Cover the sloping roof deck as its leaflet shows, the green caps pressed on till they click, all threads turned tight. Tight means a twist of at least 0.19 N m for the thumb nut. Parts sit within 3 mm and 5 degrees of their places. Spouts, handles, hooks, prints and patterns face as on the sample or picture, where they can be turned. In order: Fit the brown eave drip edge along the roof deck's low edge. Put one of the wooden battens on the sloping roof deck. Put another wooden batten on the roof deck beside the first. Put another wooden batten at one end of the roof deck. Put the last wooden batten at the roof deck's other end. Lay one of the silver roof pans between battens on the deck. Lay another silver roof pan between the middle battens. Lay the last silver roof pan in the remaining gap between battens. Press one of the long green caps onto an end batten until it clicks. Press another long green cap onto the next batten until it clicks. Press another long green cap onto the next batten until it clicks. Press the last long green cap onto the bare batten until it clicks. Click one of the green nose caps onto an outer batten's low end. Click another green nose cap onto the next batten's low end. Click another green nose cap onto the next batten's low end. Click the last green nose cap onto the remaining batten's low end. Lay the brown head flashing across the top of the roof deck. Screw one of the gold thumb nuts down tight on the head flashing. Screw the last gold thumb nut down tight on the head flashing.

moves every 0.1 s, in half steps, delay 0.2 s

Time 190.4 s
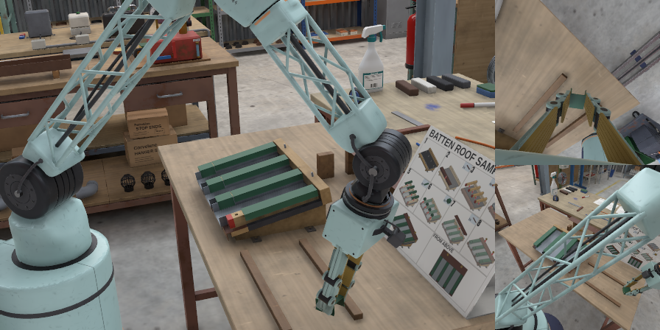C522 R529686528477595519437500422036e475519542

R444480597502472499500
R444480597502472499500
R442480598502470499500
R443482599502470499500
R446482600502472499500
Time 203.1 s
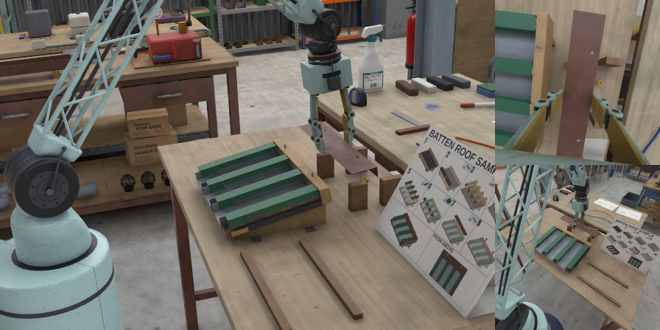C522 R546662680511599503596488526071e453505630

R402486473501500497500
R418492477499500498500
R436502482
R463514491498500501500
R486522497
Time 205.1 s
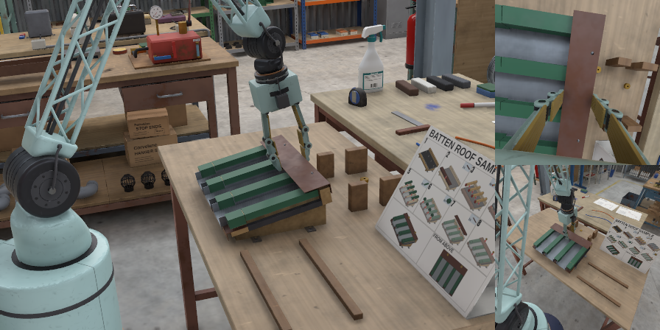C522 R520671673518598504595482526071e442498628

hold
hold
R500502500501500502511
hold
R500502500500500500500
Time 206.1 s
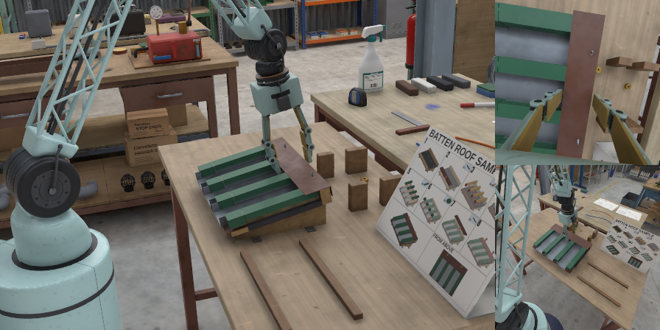C522 R520669673518598505595482526082e440497627

R541460519498500504460
R567484530498500508462
R589508538498500511500
R596518540497500509500
R597520542497500507500
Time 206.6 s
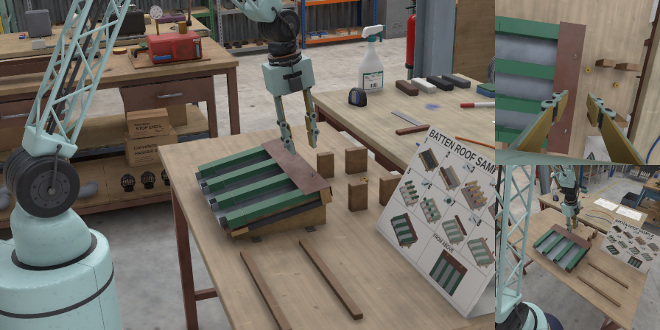C522 R530661678514599504596486526043e441497627

R597522542499500506500
R598522541501500504500
R597520542501500504500
R594528541501500504500
R589540538499500506500
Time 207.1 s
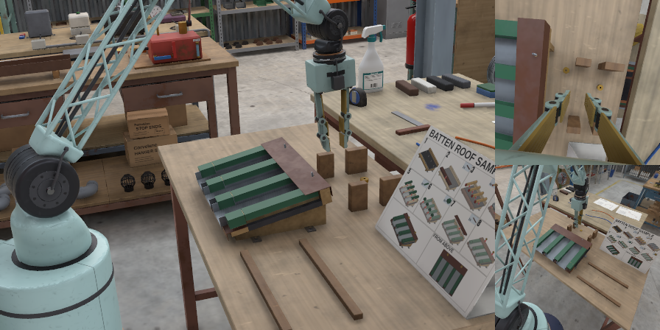C522 R558666690504600501596496526040e468518639

R577556531499500503500
R559574524
R536578515502500496500
R517572508
R506556501
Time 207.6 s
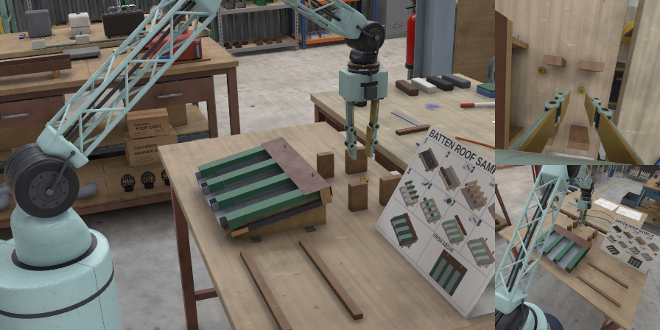C522 R575681697498600499597502526040e486539647

R500538500
R500524500
hold
hold
hold
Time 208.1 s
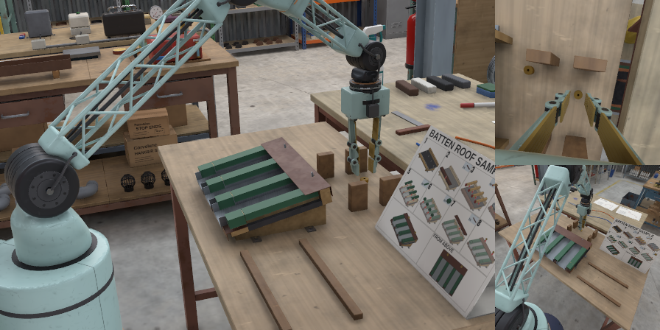C522 R576690697500600500597500526040e488543648

R501518502
R501536502
R501542502
R500530500
R500516500
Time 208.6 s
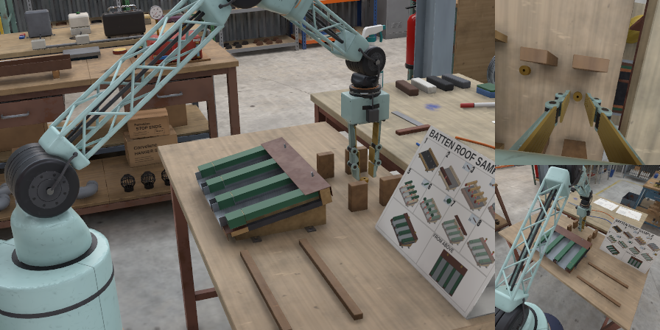C522 R576696697500600500597500526040e490546649

R502508499
hold
R500500500500500500474
hold
hold
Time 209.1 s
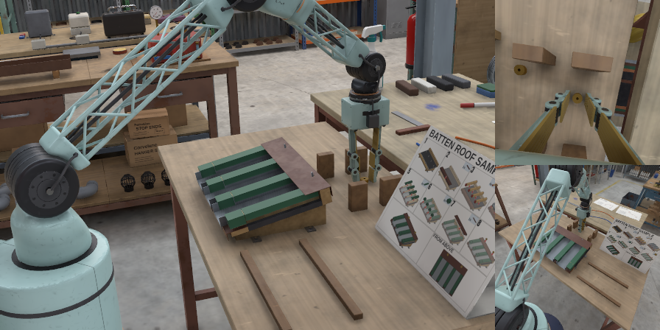C522 R576698697500600500597500526040e491547650

hold
hold
hold
R500496500
R500476500
R498452497
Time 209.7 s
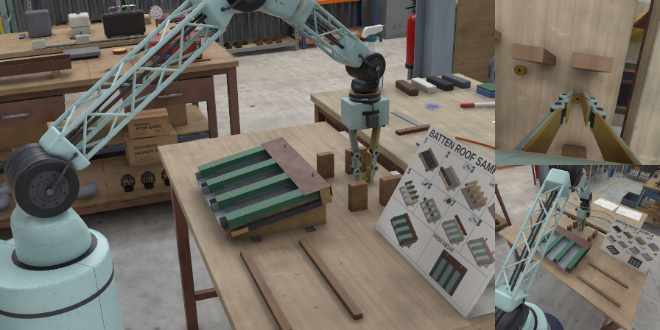C522 R576698697500600500597500526023e490547650

R488430486500498500500
R476426475500492500500
R475442473498482501500
R477468476496470501500
R474484471493464500500
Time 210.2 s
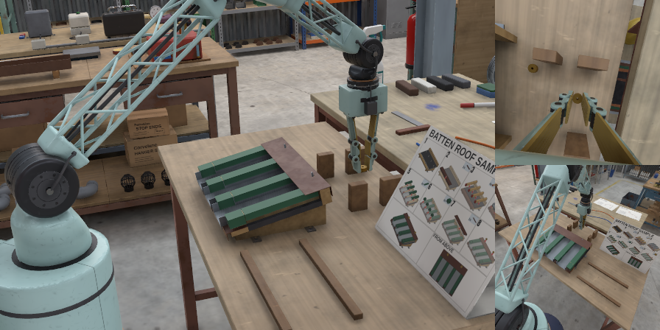C522 R573683694502600500595498530023e483535645

R467482464493464500500
R464476459494466499500
R461478459494464499500
R460478457496464498500
R460478457496464498500
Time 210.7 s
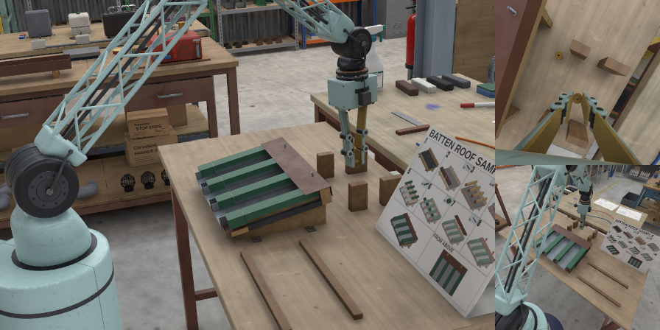C522 R565678685504600497581499558023e475525640

R462478456496466501500
R462478456496466501500
R462478456494466499500
R460476457496464498500
R461476459496464498500
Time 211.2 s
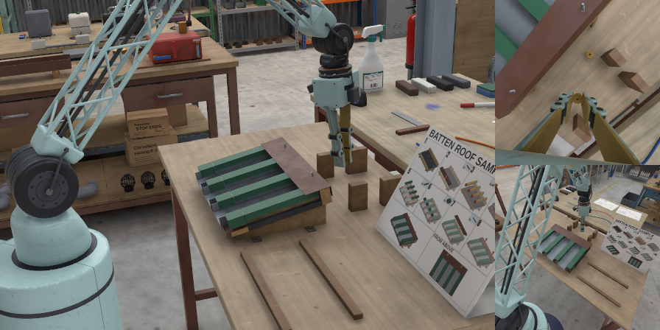C522 R554672673508600497557498582023e465513632

R462478456496464498500
R462478456497466499500
R460476457497466499500
R461476459497466499500
R461478459498464497500
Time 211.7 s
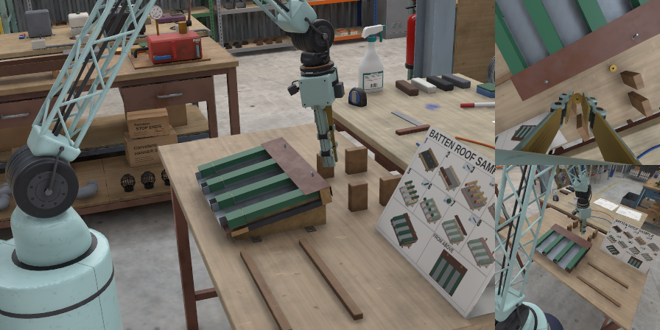C522 R544666662513599498527498596023e453503623

R462478456498464497500
R461478459499466498500
R467482464499468498500
R473486470499470498500
R480496477498478501500
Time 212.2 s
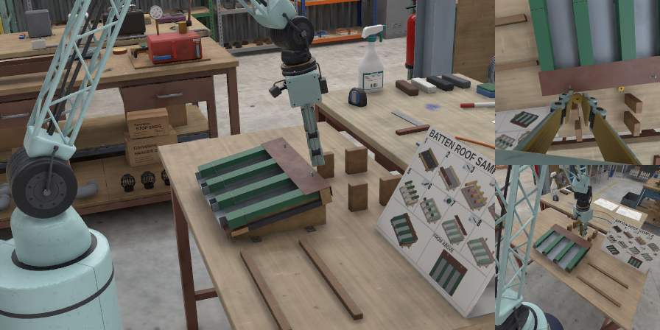C522 R534660651517599502495498600023e441494614

R486508483498488501500
R496518491
R499520496
R502514499
hold
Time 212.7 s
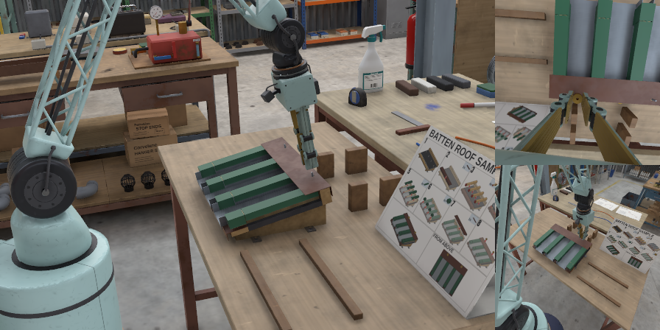C522 R530661646517598504481499598023e440493612

hold
hold
R502504503503502501500
R505510504503504501500
R505514504503504501500
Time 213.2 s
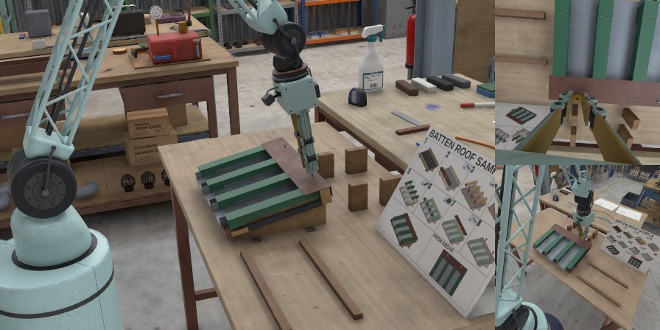C522 R530663646517598504481499598023e441493612

R504514502
R503512501
R503514501502504499500
R501508502503520501500
R501502502507542503500
